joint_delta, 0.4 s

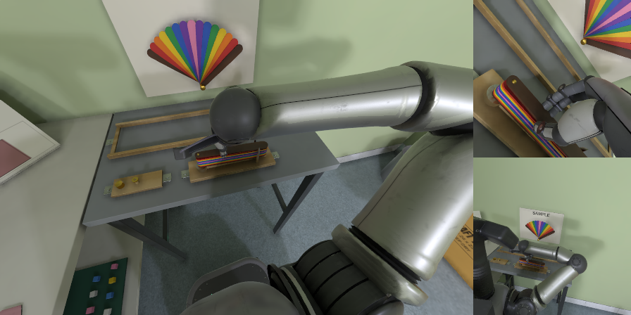R joints 152 50 62 134 -85 -77 84, 387 -85 70, 0 0 -100, 100 -10 0, 15, tips 12 26 105, 20 53 105, 5 54 105, -8 36 47. Torso joints 523. Base. Camera 121 -27 388, 58 -21 -79, -34 -94 0

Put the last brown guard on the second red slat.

R496500495505491505506485t500506498i500498499m500496498r500500500
